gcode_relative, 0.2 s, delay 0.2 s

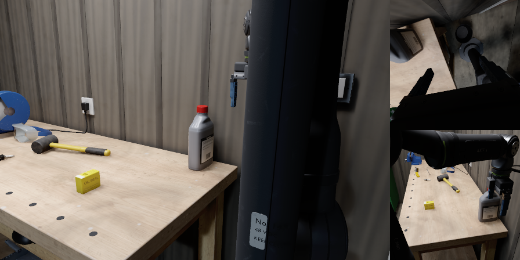R 398 212 260, 0 0 -100, 0 -100 0, 110. Camera -386 -56 394, 83 49 -25, 51 -86 2

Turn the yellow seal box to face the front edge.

G91 G1 X-4.7 Y7.2 Z-3.0 A0.0 B0.0 C3.5 S110.0
